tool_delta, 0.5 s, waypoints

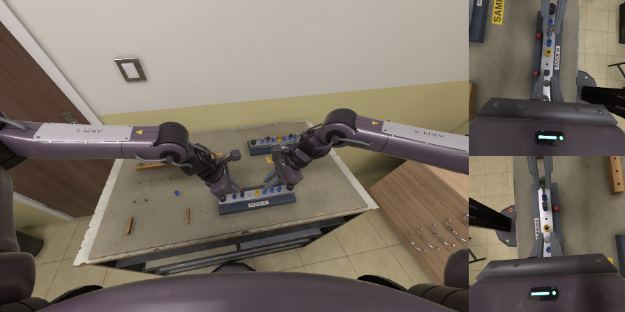R 119 490 287, -49 87 -8, -17 0 99, 12. L 2 489 266, 49 87 9, 17 0 -99, 12. Base. Head -2 50. Camera 624, 0 77 64, 100 0 0

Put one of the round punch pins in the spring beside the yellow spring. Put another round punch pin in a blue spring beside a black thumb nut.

R500501504500500500488 L496499502500500500488 B500500500
